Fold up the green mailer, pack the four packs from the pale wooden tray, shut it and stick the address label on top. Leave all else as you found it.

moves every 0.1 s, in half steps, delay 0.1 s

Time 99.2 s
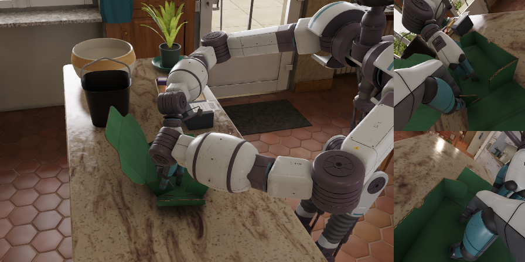C533 R491728528500600499506499400038t523518653i521598655m509555593e525661660 L479717502486599498512500401000t521452654i525432656m509446593e585651429

Lt503480492m500500496
L499508498t502479492i503520492m500500496
Rt497503501 L508510501m500500496
L515514503m500500496
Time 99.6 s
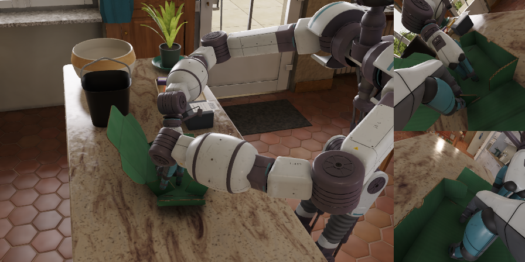C533 R491728528500600499506499400038t524518653i521598655m509555593e525661660 L479717502486599498512500401000t523450653i527433655m509446588e585651429

L515518503
L514520504t503480492i504521491m500500496
L514522504
L514524504m500500496
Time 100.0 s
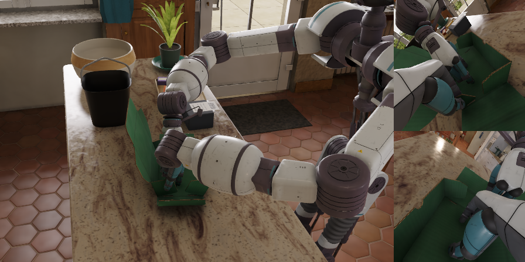C533 R491728528500600499505499400038t523518654i521598655m509555593e525661659 L483719503486599498512500401000t521450653i525433655m509446583e588652427

Ri501499500 L511524504
L507524502m500499498
L501524502
L497522500
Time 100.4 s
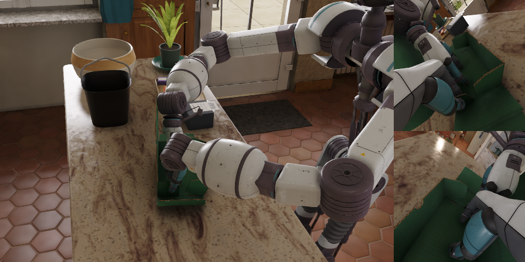C533 R491728528500600500505500400038t523518654i521598655m509555593e525661659 L487723504486599498512500401000t521450653i526433655m509446579e590654426

Rt497502499i500499500
hold
hold
R497522502
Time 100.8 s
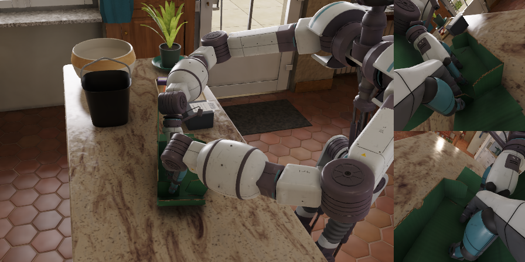C533 R491728528500600499505499400038t523517653i521598654m509555593e525661659 L487723504485599499512500401000t521450653i526433655m509445579e590654426

R496500501
R493472513
R492442529i501498500
R495412532t500499500i501500500e502450532
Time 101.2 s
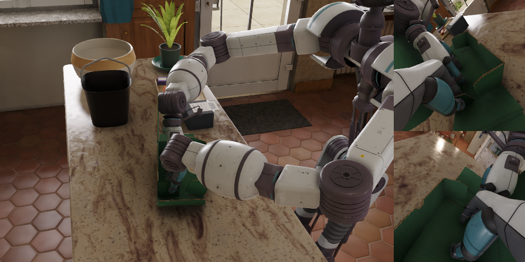C533 R491726529500600500505500400036t521519653i521597654m509555593e525661661 L487723504486599499512501401000t521451653i526434654m509445579e590654425

R500408533499500498500t501501500i500498500e505450532
R503424549491500495500t501504500i500495500e521470555
R508454575481500489500t500508500i500492500e544496585
R517486602473498485500t500510500i501490500e566516609
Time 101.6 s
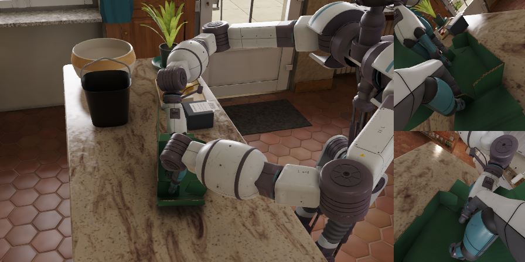C533 R490707537500600497505497400034t521521653i522595654m509555593e527652670 L487723504486599499512500401000t521451653i526434654m509445579e590654426

R518500613468498485500t500501500i500499500e582524616
R519520615466498483500t500503500i500496500m500500498e588528609
R518534600468498485500t500499500i500499500m500500501e582528588
R511558565479500489500t500503500i500496500m500500501
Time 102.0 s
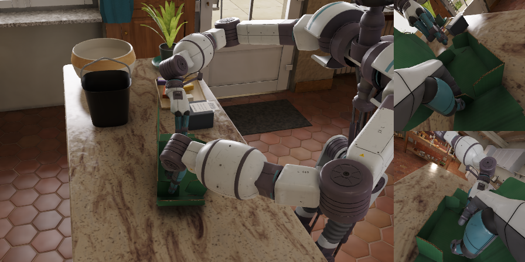C533 R495704558508597476506475403025t521527653i522589655m509555592e542655692 L487723504486599499512500401000t521451653i526434654m509445579e590654426

R504578528t500504500i500496500
R501572504i500496500
R499550498t500504500i501496500
R497526500t500503500i501496500
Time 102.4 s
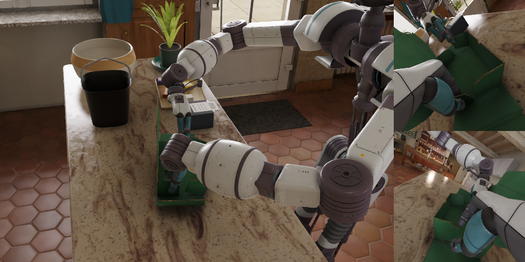C533 R497716566513593467504466406018t521530653i523584655m509554593e550661698 L487723504486599499512500401000t521451653i526434654m509445579e590654426

Rt500503500i501496500
Rt500503500i500496500
Rt500504500i500496500
Rt500504500i500496500
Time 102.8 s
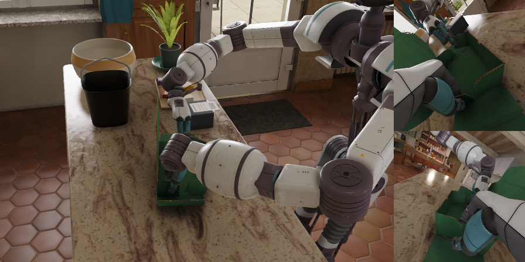C533 R496719566513593467504466406013t522534653i524579655m509555593e550662698 L487723504486599499512500401000t521451653i526434654m509445579e590654426

Rt499504500i500496500
Rt499504500i500496500
Rt500504500i501496500
Rt500504500i500496500
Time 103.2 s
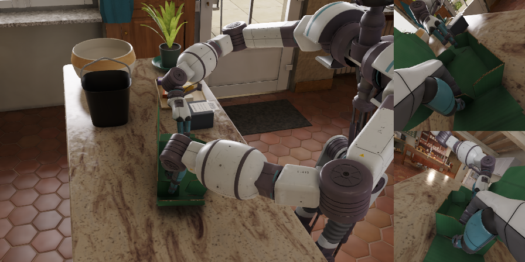C533 R497719566513594467504466406006t521539653i524574655m509555593e550662698 L487723504486599499512500401000t521451653i526434654m509445579e590654426

Rt500504500i500496500
Rt500504500i500496500
Rt500504500i501495500
R500502500t500504500i501495500
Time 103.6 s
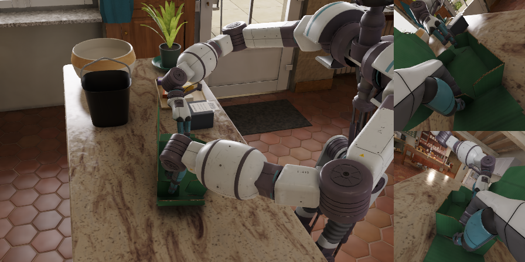C533 R497719566513594467504466406000t521543653i524570655m509555593e550662698 L487723504486599499512500401000t521451653i526434654m509445579e590654426

R501502502t500504500
Rt500502499m500500499
R500502500t501505498i501494497m500500497
Rt501507497i501491496m500499496
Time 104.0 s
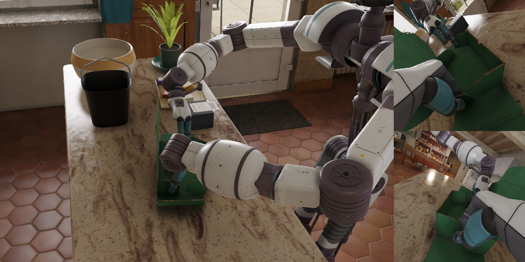C533 R497719566513594467504466406000t521545653i525567656m509555593e550662698 L487723504486599499512500401000t521451653i526434654m509445579e590654426

Ri501493497m500500496
Rt500508498i501492498m500500496
R494504499499498496500m500500496
R489510499500496490500m500500496
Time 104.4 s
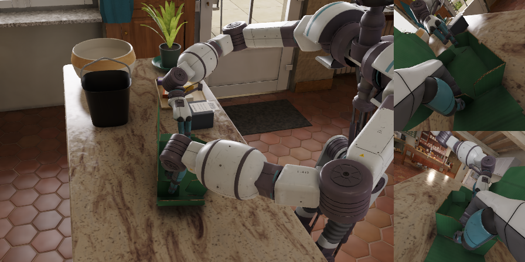C533 R497719566513594467504466406000t522546652i525567655m509554588e550662698 L487723504486599499512500401000t521451653i526434654m509445579e590654426

R483516498500494484500t501507498m500500496
R481520495500494484500
R482520496500494484500m500500496
R485520497502494483500e478512469
